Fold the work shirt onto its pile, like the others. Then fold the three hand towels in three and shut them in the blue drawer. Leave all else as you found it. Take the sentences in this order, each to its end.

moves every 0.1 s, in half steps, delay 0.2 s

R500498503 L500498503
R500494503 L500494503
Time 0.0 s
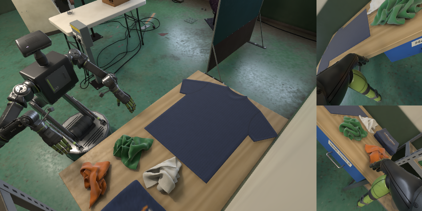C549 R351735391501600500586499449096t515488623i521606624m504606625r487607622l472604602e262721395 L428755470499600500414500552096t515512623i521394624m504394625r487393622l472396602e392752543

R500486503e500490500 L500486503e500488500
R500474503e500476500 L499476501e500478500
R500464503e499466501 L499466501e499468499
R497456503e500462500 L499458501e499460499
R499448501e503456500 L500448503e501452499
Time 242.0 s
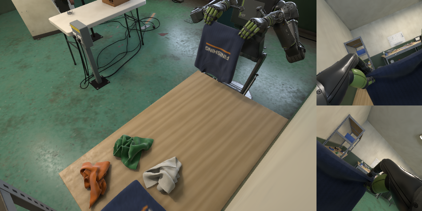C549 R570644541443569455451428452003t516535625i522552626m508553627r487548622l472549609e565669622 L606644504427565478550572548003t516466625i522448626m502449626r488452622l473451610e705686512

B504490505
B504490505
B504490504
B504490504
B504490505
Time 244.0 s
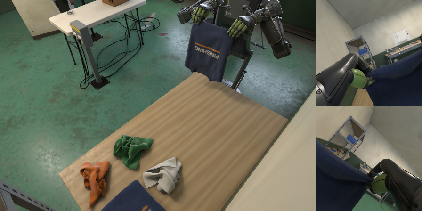C549 R552644542447569451455428448003t516535625i522552626m508553627r487548622l472549609e541669623 L591644508429565472546572552003t516466625i522448626m502449626r488452622l473451610e689686524

B506485507
B506485507
B507485507
B507484507
B507484507
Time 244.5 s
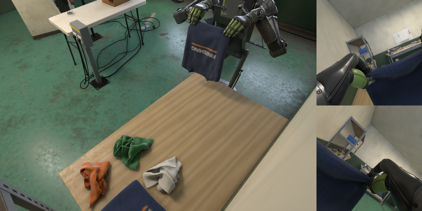C549 R546644542448569449456428447003t516535625i522552626m508553627r487548622l472549609e533669623 L586644509430565471544572553003t516466625i522448626m502449626r488452622l473451610e684686527

B506484507
B506484507
B507484507
B507484508
B507484508
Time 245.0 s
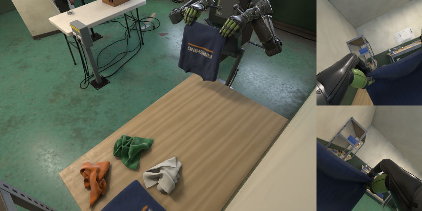C549 R540644543449569448458428446003t516535625i522552626m508553627r487548622l472549609e525669622 L581644511431565469543572554003t515466625i522448626m502449626r488452622l473451610e678686531

B507484508
B507484507
B507484507
B507483508
B507483508
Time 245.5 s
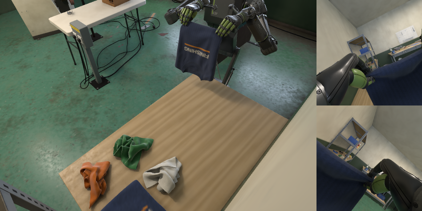C549 R534644542451569447459428444003t516535625i522552626m508553627r487548622l472549609e516669622 L576644511432565467541572556003t515466625i522448626m502449626r488452622l473451610e672686535

B507483508
B507484507
B507484508
B507483508
B507483508
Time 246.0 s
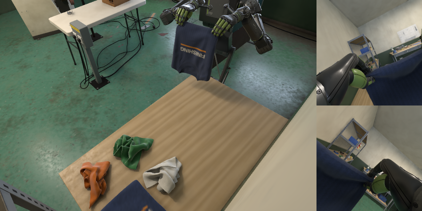C549 R527644542452569445461428443003t516535625i522552626m508553627r487548622l472549609e507669621 L570644512433565465540572557003t515466625i522448626m502449626r488452622l473451610e666686538

B507484507
B507484507
B506483508
B506483508
B507484508
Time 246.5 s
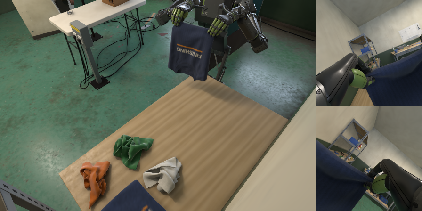C549 R521644541454569444463428442003t516535625i522552626m508553627r487548622l472549609e499669619 L565644513434565463538572558003t515466625i522448626m502449626r488452622l473451610e659686542

B507484507
B507484507
B507484507
B507484508
B506484508
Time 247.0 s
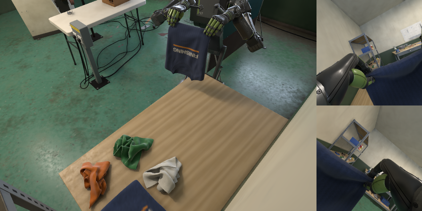C549 R515644541456569443464428441003t516535625i522552626m508553627r487548622l472549609e490669618 L559644514435565461536572559003t515466625i522448626m502449626r488452622l473451610e653686545

B506485507
B507485507
B507485507
B506485507
B506485507
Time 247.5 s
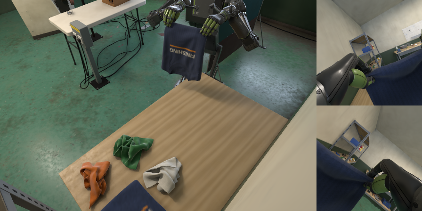C549 R509644540457569441466428440003t516535625i522552626m508553627r487548622l472549609e482669616 L554644514436565459535572560003t515466625i522448626m502449626r488452622l473451610e647686548

B506485507
B506485506
B506486506
B506486507
B506486507
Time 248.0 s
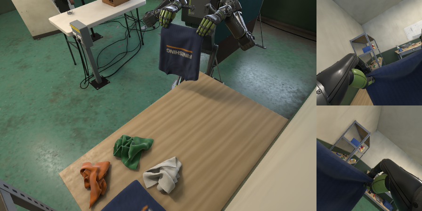C549 R503644539459569440467428439003t516535625i522552626m508553627r487548622l472549609e475669615 L549644514437565458533572561003t515466625i522448626m502449626r488452622l473451610e641686551

B506487506
B505487506
B505487506
B505487506
B505488505
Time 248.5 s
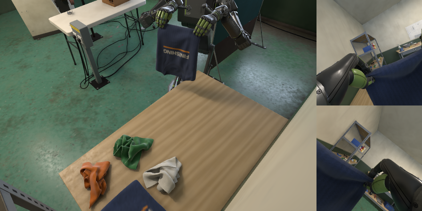C549 R498644538460569439469428438003t516535625i522552626m508553627r487548622l472549609e468669613 L545644514438565456532572562003t515466625i522448626m502449626r488452622l473451610e636686553

B505488505
B505488506
B505488506
B505489505
B505490505
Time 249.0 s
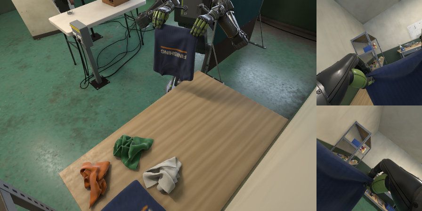C549 R494644537462569438470428438003t516535625i522552626m508553627r487548622l472549609e461669611 L541644514439565455530572562003t515466625i522448626m502449626r488452622l473451610e631686555

B504490505
B504490504
B504490504
B504490504
B504491504
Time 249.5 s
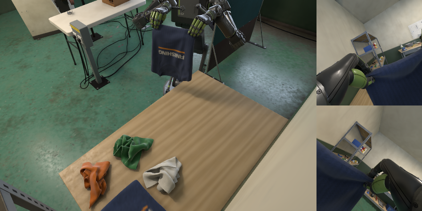C549 R490644536463569438471428437003t516535625i522552626m508553627r487548622l472549609e456669610 L537644514440565454529572563003t515466625i522448626m502449626r488452622l473451610e626686556

B504492504
B503492504
B503492504
B503493504
B503493503
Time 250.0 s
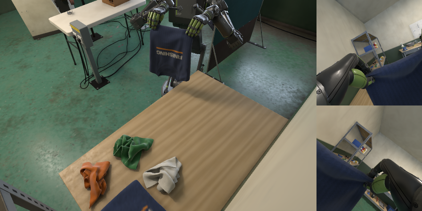C549 R486644535464569437472428437003t516535625i522552626m508553627r487548622l472549609e452669608 L534644514440565453528572563003t515466625i522448626m502449626r488452622l473451610e623686558

B503493503
B503494503
B502494503
B502495502
B502495502
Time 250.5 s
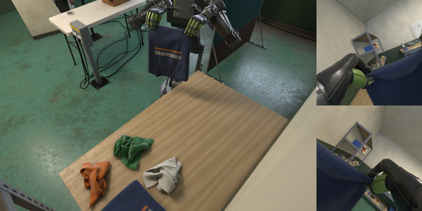C549 R484644534464569437473428437003t516535625i522552626m508553627r487548622l472549609e448669607 L532644514441565452528572564003t515466625i522448626m502449626r488452622l473451610e620686559

R500496504 B502496502
B502496502
B501496502
B501496502
hold
